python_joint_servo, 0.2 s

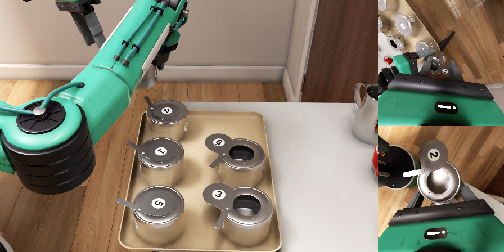R joints 89 66 -83 95 111 -81 124, 594 -362 127, 4 42 -90, 100 -9 1, 85. L joints 96 -15 -78 71 85 -83 82, 528 -297 203, 14 -31 -94, 9 95 -30, 43. Torso joints 521. Camera 74 -1050 663, 54 56 -63, 72 -69 0
right.servo_j([1.556, 1.157, -1.455, 1.666, 1.931, -1.417, 2.158])
right.gripper.move(0.085)
left.servo_j([1.677, -0.254, -1.364, 1.237, 1.482, -1.444, 1.432])
left.gripper.move(0.043)
torso.move(0.521)

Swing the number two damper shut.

right.servo_j([1.554, 1.158, -1.454, 1.663, 1.932, -1.416, 2.155])
right.gripper.move(0.078)
left.servo_j([1.677, -0.254, -1.364, 1.238, 1.482, -1.444, 1.432])
